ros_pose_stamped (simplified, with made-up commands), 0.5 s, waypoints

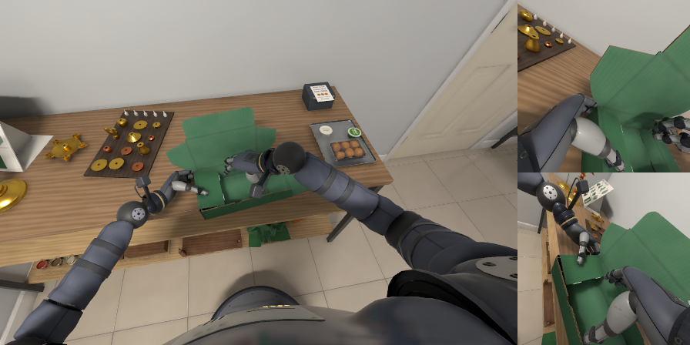R 474 -24 915, 8 10 -99, 68 73 13, 96, tips 16 -12 123, 21 106 124, 4 106 125, -13 107 122, -28 104 102. L 529 109 867, 12 -92 -36, -96 -20 18, 96, tips 18 13 121, 21 -97 126, 4 -107 126, -12 -107 122, -28 -104 102. Base. Head -10 55. Camera 121 -12 1461, 56 -10 -82, -17 -98 0
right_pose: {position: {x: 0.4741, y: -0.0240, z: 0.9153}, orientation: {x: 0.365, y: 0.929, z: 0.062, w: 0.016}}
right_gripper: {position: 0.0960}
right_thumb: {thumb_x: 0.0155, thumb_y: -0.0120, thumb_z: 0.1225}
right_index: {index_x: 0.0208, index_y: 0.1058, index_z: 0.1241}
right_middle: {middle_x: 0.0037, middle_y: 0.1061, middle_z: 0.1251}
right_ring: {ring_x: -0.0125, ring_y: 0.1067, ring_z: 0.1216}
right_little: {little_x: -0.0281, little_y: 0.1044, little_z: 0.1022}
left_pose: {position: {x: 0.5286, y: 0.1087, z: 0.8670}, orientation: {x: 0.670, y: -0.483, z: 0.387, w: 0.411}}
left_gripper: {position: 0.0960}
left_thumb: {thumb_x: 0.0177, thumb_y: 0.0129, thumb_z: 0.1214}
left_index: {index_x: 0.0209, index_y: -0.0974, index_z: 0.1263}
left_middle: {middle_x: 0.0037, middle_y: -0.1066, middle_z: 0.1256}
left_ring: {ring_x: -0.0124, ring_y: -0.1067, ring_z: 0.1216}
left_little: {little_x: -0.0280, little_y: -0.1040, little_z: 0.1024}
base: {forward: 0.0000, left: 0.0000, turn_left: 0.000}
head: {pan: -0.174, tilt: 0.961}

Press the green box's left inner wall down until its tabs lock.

right_pose: {position: {x: 0.5038, y: 0.0138, z: 0.9192}, orientation: {x: 0.152, y: 0.969, z: 0.192, w: 0.023}}
right_thumb: {thumb_x: 0.0156, thumb_y: -0.0121, thumb_z: 0.1225}
right_index: {index_x: 0.0208, index_y: 0.1054, index_z: 0.1236}
right_middle: {middle_x: 0.0037, middle_y: 0.1062, middle_z: 0.1251}
right_ring: {ring_x: -0.0126, ring_y: 0.1067, ring_z: 0.1216}
right_little: {little_x: -0.0282, little_y: 0.1043, little_z: 0.1022}
left_pose: {position: {x: 0.5284, y: 0.1087, z: 0.8644}, orientation: {x: 0.670, y: -0.485, z: 0.387, w: 0.408}}
left_gripper: {position: 0.0852}
left_thumb: {thumb_x: 0.0127, thumb_y: 0.0077, thumb_z: 0.1226}
left_index: {index_x: 0.0209, index_y: -0.0945, index_z: 0.1269}
left_middle: {middle_x: 0.0037, middle_y: -0.1065, middle_z: 0.1256}
left_ring: {ring_x: -0.0125, ring_y: -0.1072, ring_z: 0.1218}
left_little: {little_x: -0.0280, little_y: -0.1042, little_z: 0.1025}
